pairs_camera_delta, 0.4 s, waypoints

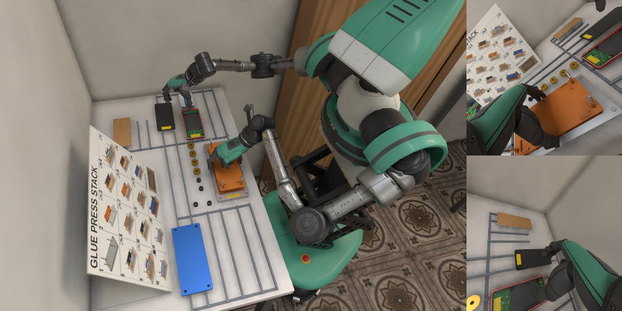R -200 -193 1193, -6 62 78, -90 -37 22, 71, tips 15 4 125, 24 90 125, 7 90 125, -10 40 66, -22 39 60. L -27 28 1131, -7 62 78, 96 -15 21, 84, tips 14 3 124, 24 -96 126, 6 -96 125, -11 -43 56, -22 -42 51. Base. Camera 948, 6 -62 -78

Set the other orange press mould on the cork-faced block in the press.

R: position x=+0 y=+0 z=+0 grip=+1 thumb thumb_x=+0 thumb_y=+0 thumb_z=+0 index index_x=+0 index_y=+0 index_z=+0 middle middle_x=+0 middle_y=+0 middle_z=+0 ring ring_x=+0 ring_y=+0 ring_z=+0 little little_x=+0 little_y=+0 little_z=-1 | L: position x=+0 y=+0 z=+0 rotation rx=+0.0 ry=+0.1 rz=+0.0 grip=+7 thumb thumb_x=+0 thumb_y=+5 thumb_z=+0 index index_x=+0 index_y=-4 index_z=+0 middle middle_x=+0 middle_y=-4 middle_z=+0 ring ring_x=+0 ring_y=+0 ring_z=+0 little little_x=+0 little_y=+0 little_z=+0 | base forward=+0 left=+0 turn_left=+0.0
